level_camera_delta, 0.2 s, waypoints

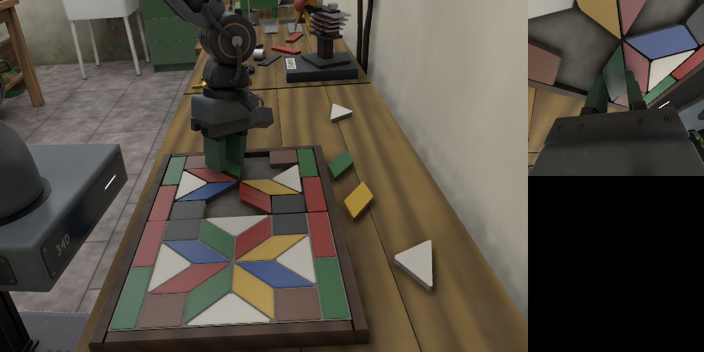R -85 341 655, -11 99 -13, -69 -17 -70, 30. Camera 365, -3 50 87, 100 6 0

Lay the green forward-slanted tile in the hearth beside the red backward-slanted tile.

R500501500500500500515
